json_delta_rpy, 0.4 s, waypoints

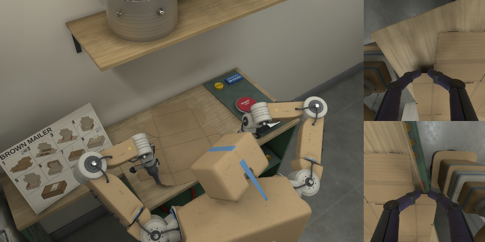R 351 -185 42, 0 19 -98, -100 1 0, 13, tips 0 -15 146, 0 14 147. L 353 189 43, 0 -20 -98, 100 1 0, 12, tips 0 15 146, 0 -14 146. Base. Camera -386 334 1269, 62 -22 -75, -32 -95 0

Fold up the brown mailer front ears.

{"right": {"position": {"x": -0.8, "y": 36.9, "z": 30.0}, "rotation": {"roll": 0.8, "pitch": 0.0, "yaw": 0.6}, "grip": 0.14, "thumb": {"thumb_x": 0.0, "thumb_y": -1.4, "thumb_z": 0.6}, "index": {"index_x": 0.0, "index_y": 1.9, "index_z": 1.0}}, "left": {"position": {"x": -0.4, "y": -36.7, "z": 29.5}, "rotation": {"roll": -0.8, "pitch": -0.1, "yaw": -0.4}, "grip": 0.15, "thumb": {"thumb_x": 0.0, "thumb_y": 3.1, "thumb_z": 1.1}, "index": {"index_x": 0.0, "index_y": -4.1, "index_z": 1.7}}, "base": {"forward": 0.0, "left": 0.2, "turn_left": 0.0}}
